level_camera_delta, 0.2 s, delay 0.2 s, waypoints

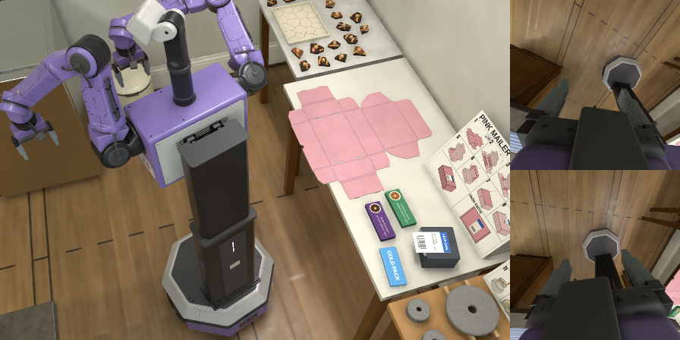R -445 1325 1356, 0 100 0, 82 0 57, 94. L -708 1328 1037, 0 100 0, 82 0 57, 94. Base. Camera 1626, 0 82 58, 100 1 0

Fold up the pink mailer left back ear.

R499502504500500500500 L500500504500500500500 B515499406
